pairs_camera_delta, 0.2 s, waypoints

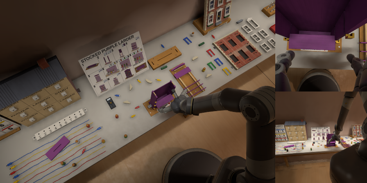R 215 78 1278, -22 1 98, 86 -48 20, 141, tips 0 -83 176, 30 122 159, 0 81 178, -30 118 163. Base. Camera 1300, 0 -39 -92

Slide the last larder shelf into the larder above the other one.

position x=+29 y=-16 z=+7 rotation rx=-0.3 ry=-0.2 rz=+0.1 grip=+1 thumb thumb_x=+0 thumb_y=+0 thumb_z=+0 index index_x=+0 index_y=+4 index_z=-4 middle middle_x=+0 middle_y=+0 middle_z=+0 ring ring_x=+0 ring_y=+5 ring_z=-4 | base forward=+0 left=+0 turn_left=+0.0
